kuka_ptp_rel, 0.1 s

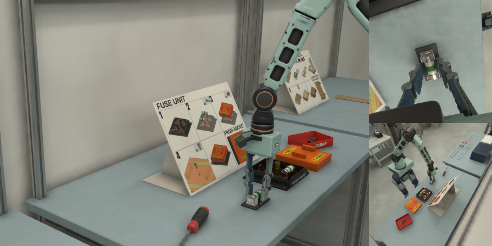R joints -18 38 4 120 -7 21 118, 413 150 38, 1 1 -100, -100 1 -1, 36. Torso joints 443. Base. Camera -148 1289 610, 56 -78 -29, -81 -59 2

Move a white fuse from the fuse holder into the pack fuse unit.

PTP_REL {A1 0.02, A2 0.05, A3 0.00, A4 -0.05, A5 0.01, A6 0.02, A7 -0.02}
GRIP(0.0)
